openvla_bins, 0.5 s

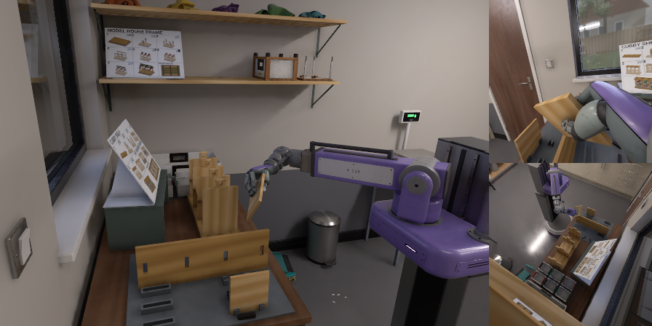R 45 102 1168, -5 82 -57, -93 -25 -27, 5, tips 15 37 122, 21 57 122, 4 57 122, -13 56 120, -28 54 107. Base. Camera 757, 3 -95 -31

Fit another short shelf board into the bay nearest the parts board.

139 119 185 69 197 101 0 128 128 128 128 128 128 128 128 128 128 128 128 128 128 128 128 128 128
